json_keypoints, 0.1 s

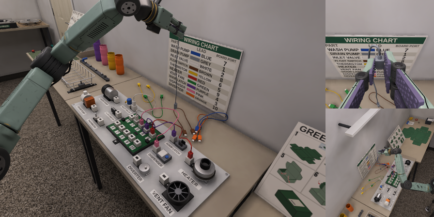R 918 -46 1291, 89 -1 -45, -2 -100 0, 15. Base. Camera 365 -559 1450, 57 60 -57, 74 -67 3
{"arm": {"points": [811.1, -44.7, 1345.3, 918.3, -28.9, 1291.0, 917.8, -63.9, 1291.0]}, "base": [0.0, 0.0, 0.000]}

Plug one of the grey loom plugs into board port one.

{"arm": {"points": [811.5, -44.7, 1344.8, 918.7, -36.3, 1290.5, 918.4, -56.6, 1290.5]}, "base": [0.0, -0.1, 0.000]}
